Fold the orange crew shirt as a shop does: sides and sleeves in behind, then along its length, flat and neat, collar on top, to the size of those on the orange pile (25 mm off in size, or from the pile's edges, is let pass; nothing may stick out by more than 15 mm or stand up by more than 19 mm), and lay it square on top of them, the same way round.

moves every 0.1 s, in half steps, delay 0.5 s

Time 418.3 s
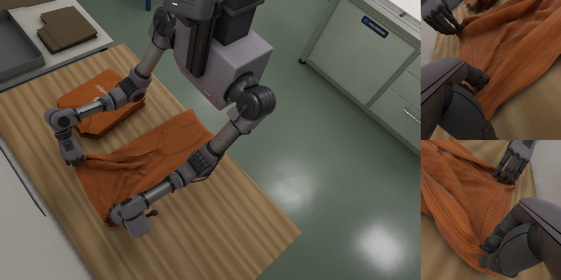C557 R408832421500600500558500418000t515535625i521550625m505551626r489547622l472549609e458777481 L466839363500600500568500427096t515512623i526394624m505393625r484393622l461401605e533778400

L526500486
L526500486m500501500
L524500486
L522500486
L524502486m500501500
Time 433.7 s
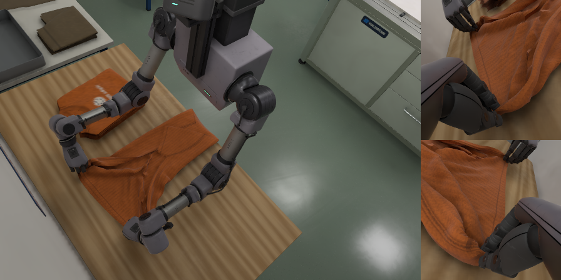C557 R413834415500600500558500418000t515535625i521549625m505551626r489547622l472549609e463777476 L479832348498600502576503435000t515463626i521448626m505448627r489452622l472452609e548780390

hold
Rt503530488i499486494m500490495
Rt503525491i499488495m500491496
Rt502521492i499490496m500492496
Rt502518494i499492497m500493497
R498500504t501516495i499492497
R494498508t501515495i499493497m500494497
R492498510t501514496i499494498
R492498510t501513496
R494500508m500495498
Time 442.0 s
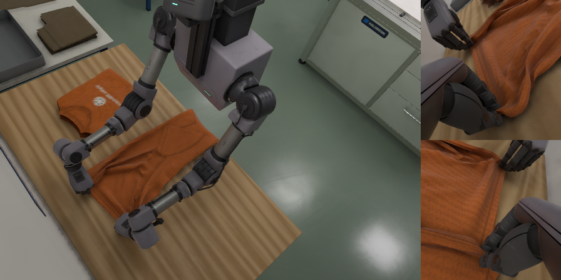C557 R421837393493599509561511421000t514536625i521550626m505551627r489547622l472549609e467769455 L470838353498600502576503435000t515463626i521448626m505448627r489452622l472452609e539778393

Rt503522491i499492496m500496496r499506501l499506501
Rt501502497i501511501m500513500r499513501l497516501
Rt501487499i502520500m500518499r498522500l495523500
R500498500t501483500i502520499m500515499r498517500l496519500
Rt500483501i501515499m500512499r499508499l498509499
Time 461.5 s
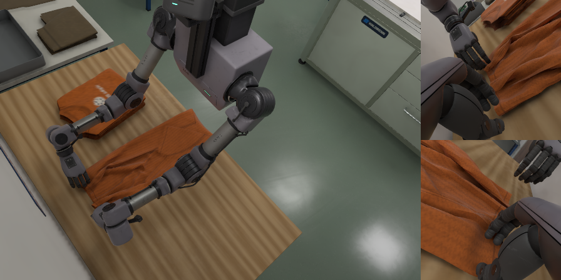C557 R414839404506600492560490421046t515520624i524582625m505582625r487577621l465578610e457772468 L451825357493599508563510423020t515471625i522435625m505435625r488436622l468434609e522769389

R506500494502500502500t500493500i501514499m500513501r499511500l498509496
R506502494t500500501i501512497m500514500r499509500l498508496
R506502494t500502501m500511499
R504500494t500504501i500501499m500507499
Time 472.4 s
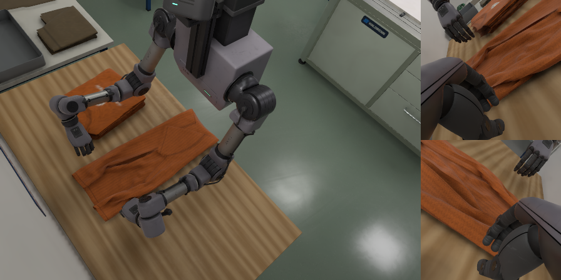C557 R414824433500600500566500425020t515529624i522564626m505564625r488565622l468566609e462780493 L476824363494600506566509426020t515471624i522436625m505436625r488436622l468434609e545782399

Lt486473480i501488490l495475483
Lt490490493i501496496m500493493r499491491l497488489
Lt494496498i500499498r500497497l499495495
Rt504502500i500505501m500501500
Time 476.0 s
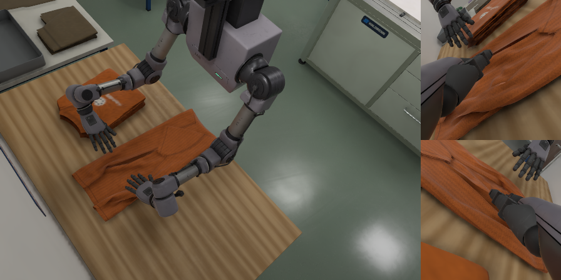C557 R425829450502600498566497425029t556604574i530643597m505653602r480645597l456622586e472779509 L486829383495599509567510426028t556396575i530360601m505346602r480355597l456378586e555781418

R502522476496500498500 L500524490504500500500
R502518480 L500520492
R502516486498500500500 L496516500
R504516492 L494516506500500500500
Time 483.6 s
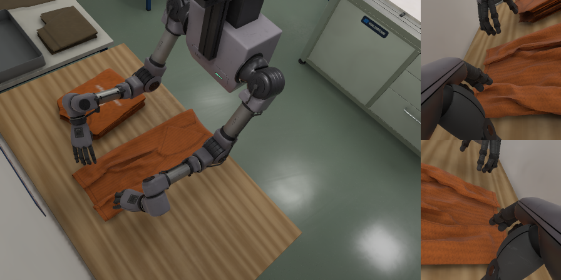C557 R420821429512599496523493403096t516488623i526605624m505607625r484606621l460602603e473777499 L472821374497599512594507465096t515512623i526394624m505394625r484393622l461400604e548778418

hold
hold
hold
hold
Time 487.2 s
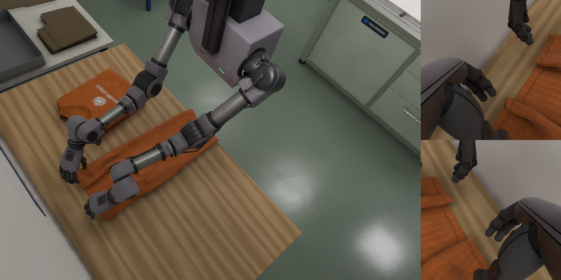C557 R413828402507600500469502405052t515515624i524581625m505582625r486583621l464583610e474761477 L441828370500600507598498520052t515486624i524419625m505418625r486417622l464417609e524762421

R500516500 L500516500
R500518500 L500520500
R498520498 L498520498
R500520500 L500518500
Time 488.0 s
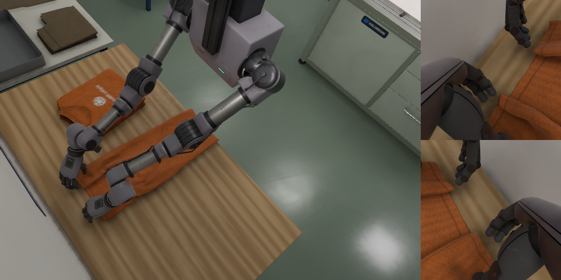C557 R412837400506600501469503405055t515511624i524582625m505582625r486583621l465582610e467753473 L439837370501600506598498520056t515489624i524418625m505418625r486417622l464417609e518754416

Rm500501500
R504506504t499501500
Rt499501500
Rm500500501
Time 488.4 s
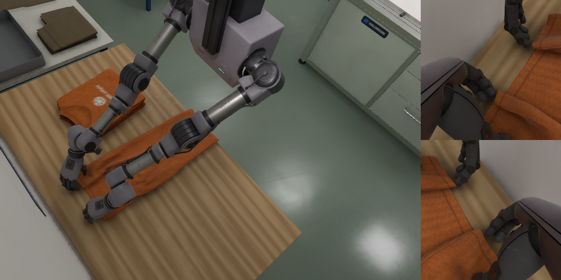C557 R411839400506600501469503405056t516510624i524582625m505582625r486583621l465582610e462745469 L438839369501600505598498520056t515489624i524418625m505418625r486417622l464417609e515747412

Lt500500501
R504504502 L502502502
R502498500e508514506
R502492496t499502500e514526510
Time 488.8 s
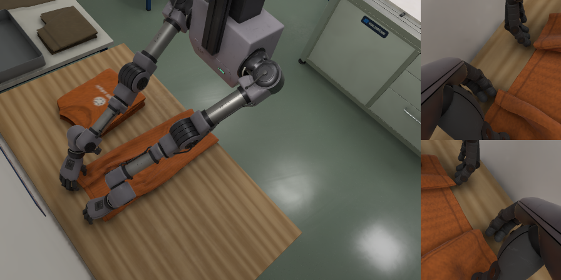C557 R411839400506600502468504405056t516511624i524582625m505582625r486583621l465582610e462745469 L439840369501600506598498521056t515489624i524418625m505418625r486417622l464417609e515747412

R502482494e520532514
R500474496498500500500t500501500e524536516 Le500500500
R498470500t500499500e524538518 Le504510504
R502474506
R502476508 Lt500501499
R500482506 Lt500501499
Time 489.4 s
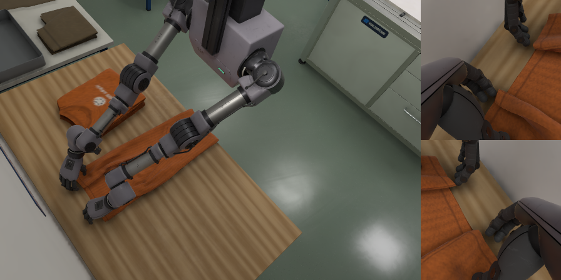C557 R411838400506600502469504405055t515512624i524582625m505582626r486583621l465582610e465750471 L439840369501600506598498521055t515488625i524418625m505418625r486417622l464417609e515746412

R500492504
hold
Lt500501500
hold
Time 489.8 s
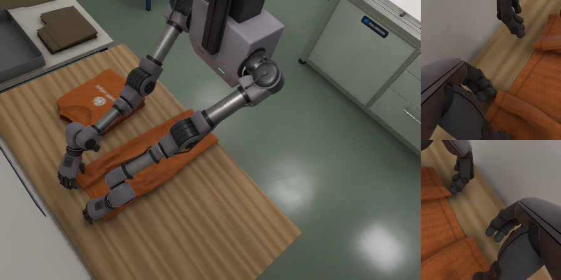C557 R411832400506600501469503405055t514512624i524582625m505582626r486583621l465582610e471757474 L439839369501600506598498520055t515488625i524418625m505418625r486417622l464417609e515747412

Lt500502500
L500498500
L500490500
L500482502t500501501
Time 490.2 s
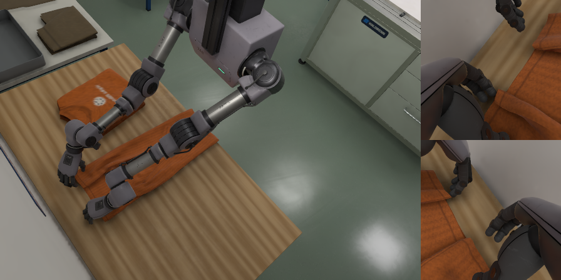C557 R411830401506600501469503405056t514511624i524582625m505582626r486583621l465582610e471758475 L439840369501600506598498520055t515488624i524418625m505418625r486417622l464417609e515747412

L500476502
L498472500t500499500
L500470500
L500476500
L500480500
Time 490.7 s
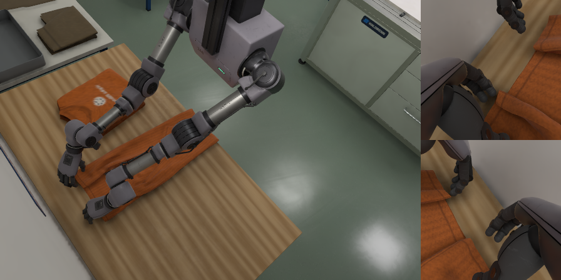C557 R412830401506600501469503405056t514511624i524582625m505582626r486583621l465582610e471758475 L439838370501600506598498520057t515490624i524418625m505418625r486417622l464417609e518753415

L500486500
L500494500
hold
hold
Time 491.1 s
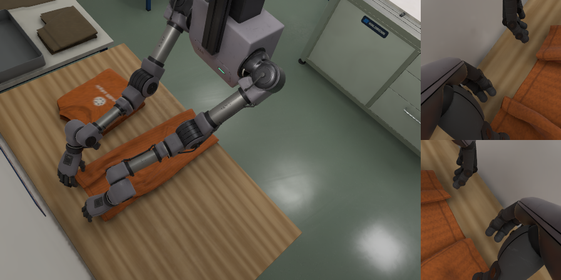C557 R411830401506600501469503405056t514511624i524582625m505582626r486583621l465582610e471758475 L439832370501600505598498521056t515489624i524418625m505418625r486417622l464417609e520757418

L500502500
R500512500e500512500 L500512500e500512500
R500526500e500528500 L500526500e500528500
R500536502e502540500 L502536500e500540502
R500532500e502534500 L500532500e500534502
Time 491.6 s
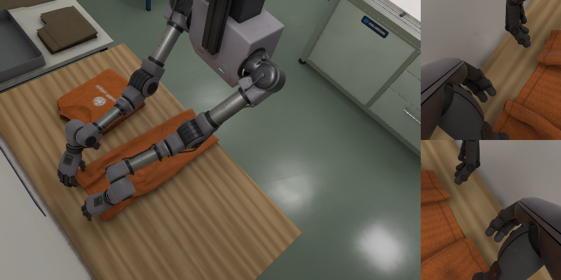C557 R411830401506600501469503405056t514511624i524582625m505582626r486583621l465582610e471758475 L439830370501600506598498520056t515489624i524418625m505418625r486417622l464417609e521758419

R500520500e500520498 L500520500e500520500
Re500506498 Le500506500
hold
hold
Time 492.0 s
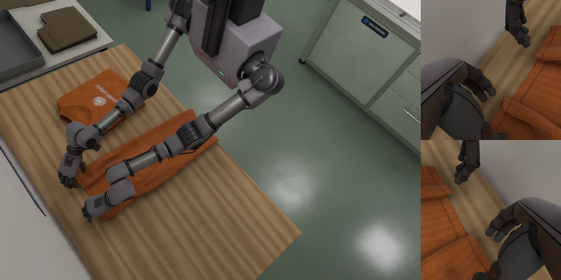C557 R411835401506600501469503405056t514511624i524582625m505582626r486583621l465582610e471763475 L439835370501600506598498520056t515489624i524418625m505418625r486417622l464417609e521763419

L500500500
hold
R500502500 L500502500
R500506500502502500500 L500508500
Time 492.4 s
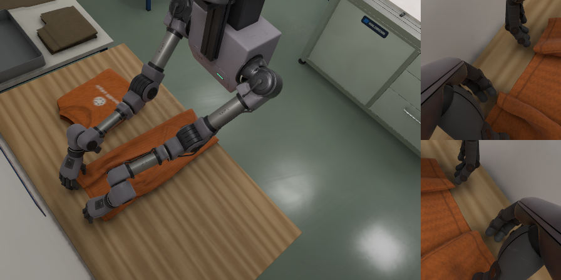C557 R411838401506600501469503405056t514511624i524582625m505582626r486583621l465582610e471765475 L439837370501600506598498520056t515489624i524418625m505418625r486417622l464417609e521766419

R500510500 L498512500
R500510498 L498512500498502498500
R500508500 L498508500
Rt501500500m500501500 L500504502500500500500
Rt501501500m500501500
hold
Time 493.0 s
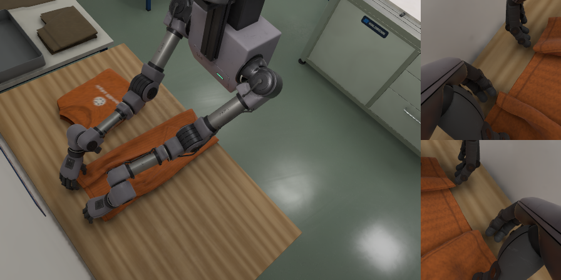C557 R411838401506600502468504405056t514511624i524582625m505582626r486583621l465582610e471765474 L439839370501600506598498520056t515489624i524418625m505418625r486417622l464417609e521765419

Rl500501500 Lt501498500l500501500
Rt500504500i500496500m500496500r500496500l500498500 Lt500495500i500504500m500503500r500504500l501504500
R502504504t500505500i500495500m500495500r500495500l501497500 L504502502t500494500i500505500m500505500r500505500l501505500
R502504508t500505500r500495500 L506502502r500505500l501505500
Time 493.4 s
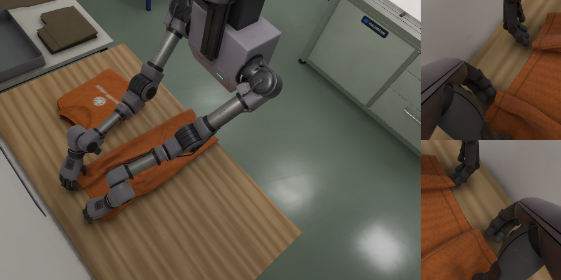C557 R411839400506600502468504405056t515510624i524582625m505581625r486583621l465582610e470764474 L438840370502600505598497520057t515490624i524418625m505418625r486417622l464417609e520764418

R504504508t500505500i500495500m500495500r500495500l501497500 L508502502t500495500i500505500m500505500r500505500l501505500
R504504508t500505500i500495500m500495500r500495500l501497500 L506502502t501496500i500505500m500505500r500505500l501505500
R504504508t500504500i500495500m500495500r500495500l501497500 L506502502t500496500i500505500r500505500l501505500
R504504508t500504500i500495500m500495500r500495500l501497500 L508502502t500496500i500505500m500505500r500505500l501505500
R504504508t500504500i500495500m500495500r500495500l501497500 L508502502t500496500i500504500m500504500r500505500l501505500
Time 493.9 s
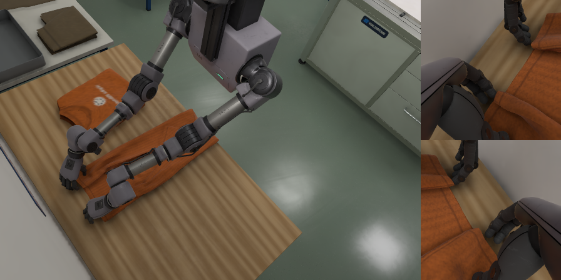C557 R411839401506600502468504405049t515513624i523578625m505577625r486578621l465580610e471765475 L439840370502600505598497520049t514486624i523422625m505422625r486422622l465422609e521765419

R504504508t500504500i500495500m500495500r500495500l501497500 L508502502t500496500i500505500m500504500r500505500l501505500
R504504510t500504500i499495500m500495500r500495500l501497500 L508502502t500497500i500505500m500504500r500505500l501505500
R504504510t500504500i499495500m500495500r500496500l501497500 L508502502t500497500i500505500m500504500r500505500l501505500
R504504508t500504500i499494500m500495500r500496500l501496500 L508502502t500497500i500505500m500504500r500505500l501505500
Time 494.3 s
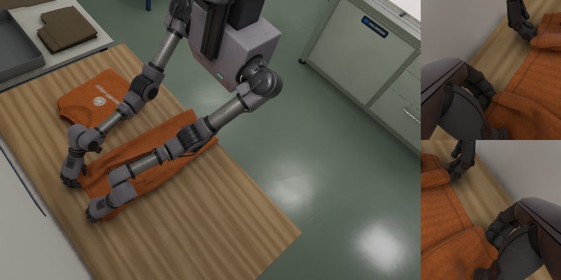C557 R412839402506600502468504405039t515518624i523572625m505571625r487572621l466576610e472767476 L440840370502600505598497520039t515481624i523428625m505428625r487428622l467428609e522767420

R504504508t500504500i499494500m500495500r500495500l501496500 L506502502t500497501i500505500m500505500r500505500l501505500
R504502508t500504500i499494500m500495500l501496500 L506502502t500497501i500505500m500505500r500505500l501505500
R504502510t500504500i499494500m500495500r500495500l501495500 L508502502t500497501i500505500m500505500r500505500l501505500
R504504510t500504500i499493500m500495500r500495500l501494500 L510502504t500495500i500505500m500505500r500505500l501505500
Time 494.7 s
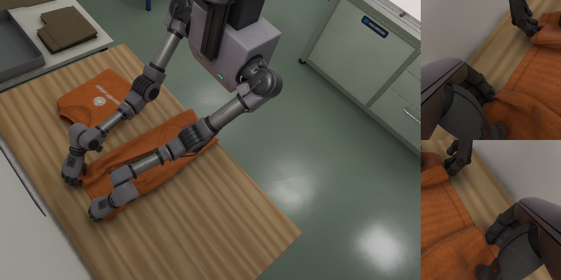C557 R412839403506600502468504405029t515522624i522566626m505566625r487567621l467573610e473768477 L442839370502600505598498520029t515477624i522433625m505432625r487433622l468434609e523768421

R504504508t500504500i499493499m500494499r500495500l501494500 L508502504t500495500i499505500m500505500r500505500l501505500
R504502508t499504500i499492499m500494500r500495500l501494500 L508502502t500495500i499506500m500505500r500506500l501505500
Rt499504500i499493499m500495500r500495500l501493500 L506502502t500495500i499506500m500505500r501506500l501505500
R502504504t500504500m500495500r500495500l501493499 Lt500495500i499507500m500505500r501506500l501505500
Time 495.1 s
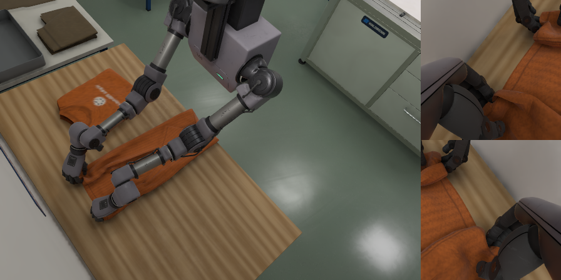C557 R413839405506600502468504405017t515527624i521559626m505560626r488561621l468567610e475770478 L443839370502600505598498520018t515472624i522439625m505438625r488440622l469441609e525770422

Rt500504500i500495498m500494499r500495500l501493499 Lt500495500i499508499m500506500r501506500l501505500
Rt500505500i500496499m500494500r500495500l501494500 Lt500494499i499507498m500506499
Rt500506500r500495500 Lt500494499m500507499r500503499
Rt500510497i500496498m500497498l501495500 Lt501489497i499506498m500504498
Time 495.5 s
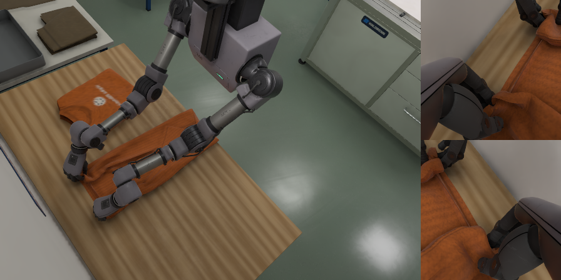C557 R413839406506600502468504405005t515532624i521552626m505553626r489555622l469560610e476771479 L444839371501600505598498520007t515466625i521445626m505444626r489447622l471447609e526771423

R502504504t502524491i499487495m500493496 Lt502475491i499513495m500507496
Rt504536483i498481491m500489493 Lt505463483i498519491m500509494
Rt504537482i498479490m500488494 Lt505461481i498521490m500510495
hold
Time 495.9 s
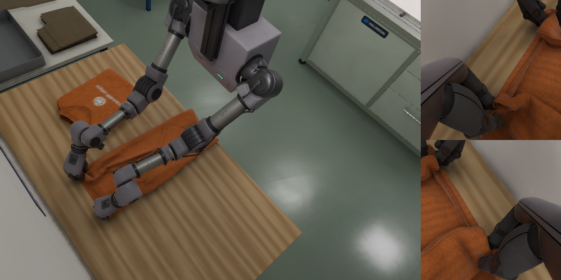C557 R413839406506600502468504405001t515533625i521549625m505549627r489549622l471552610e476771479 L444839371501600505598498520002t515466625i521450625m505448626r489452622l472452609e526771423

hold
L502502502m500510494
R502496502498500498500 L502496502502502502500
R502488504494500498500t505537482 L502488502502502504500
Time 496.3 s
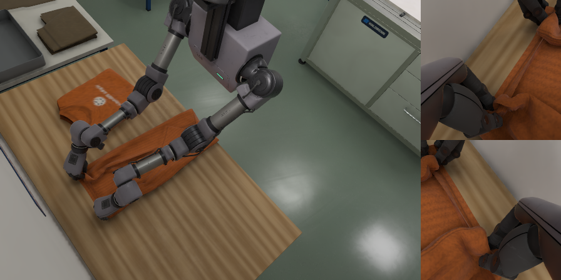C557 R413839406506600502468504405000t515535625i521549625m505549626r489547622l472548609e476771480 L444839371502600505598497520000t515464625i521449626m505450625r489453621l472452609e526771423

R502480504492500498500 L504480500502500506500
R502476504492498498500 L504474502504500508500
R502472502492498496500 L502472500504502508500
R502470502490498496500 L502470500504502508500
R502472504490498496500 L504470502504502508500
R502474504492498498500 L504474502504502508500
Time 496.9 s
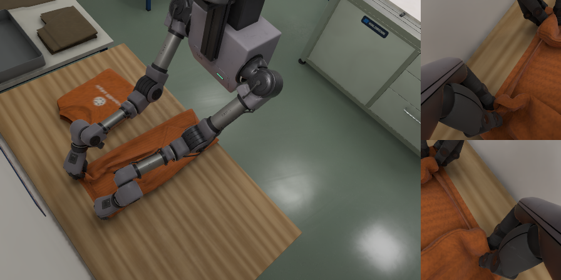C557 R414837407507600499468501405000t515535625i521549625m505548626r489547622l472548609e477773481 L445837371500600506598499519000t515463625i521449626m505449626r489453621l472452609e528773424

R500478504494500498500 L504478502504502506500
R500482502494500498500 L502482500504500504500
R500490500 L500490500
R500496500
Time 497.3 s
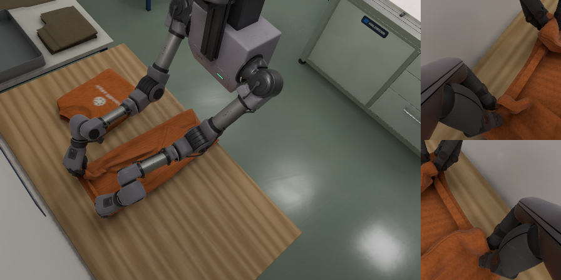C557 R414831407509599493469496405000t515535625i521549625m505548626r489547622l472548609e478776484 L445831371494599509598505518000t515463625i521449626m505449626r489453621l472452609e530775425

R500500500500500498500 L500498500500500502500
R500500500 L500500500
hold
hold
